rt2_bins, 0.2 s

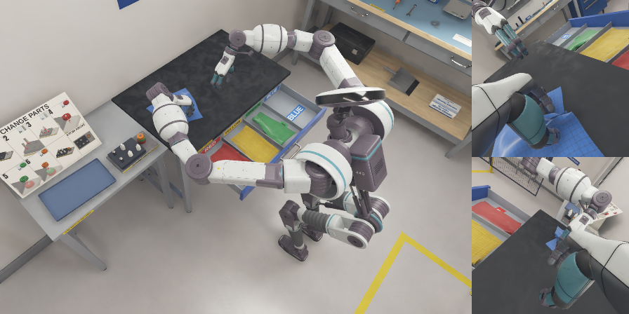R 824 -25 930, 0 1 -100, -1 100 1, 57, tips 21 19 153, 30 96 154, 6 97 154. L 866 237 841, 1 -1 -100, 17 99 0, 37, tips 21 -27 153, 30 -85 155, 6 -84 154. Base. Camera -5 928 2158, 31 -44 -84, -75 -66 7

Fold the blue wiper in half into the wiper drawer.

0 128 128 128 128 128 128 132 128 128 128 128 128 128 128 128 128 128 128 128 128 128 128 194 127 127 128 128 129 128 128 129 128 128 128 128
